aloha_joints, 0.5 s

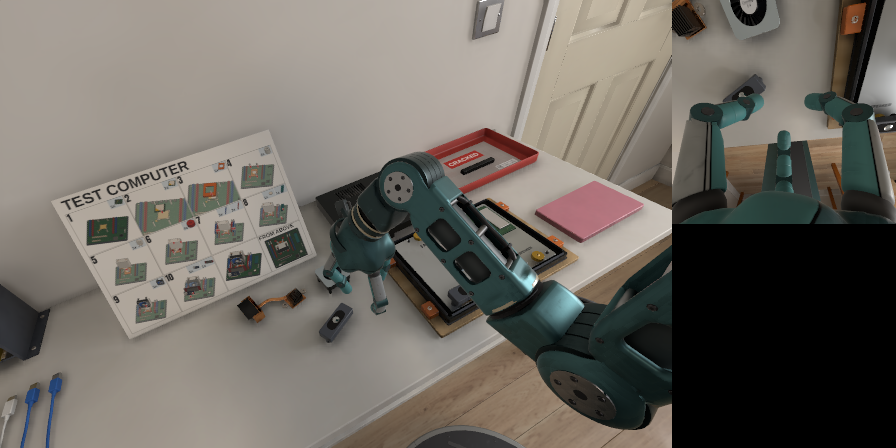R joints -62 1 120 24 -88 147, 202 318 88, 0 0 -100, 18 -98 0, 56, tips 0 -36 152, 32 18 152, -31 18 152. Torso joints 721. Base. Camera -113 183 559, 65 36 -67, 37 -92 -13
[-1.075, 0.017, 2.094, 0.414, -1.539, 2.573, 0.38, 0.000, -0.036, 0.152, 0.032, 0.018, 0.152, -0.031, 0.018, 0.152, 0.721, 0.000, 0.000, 0.000]

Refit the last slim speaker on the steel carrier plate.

[-1.187, 0.082, 1.862, 0.419, -1.382, 2.517, 0.38, 0.000, -0.036, 0.152, 0.032, 0.019, 0.152, -0.032, 0.018, 0.152, 0.721, 0.000, 0.000, 0.000]
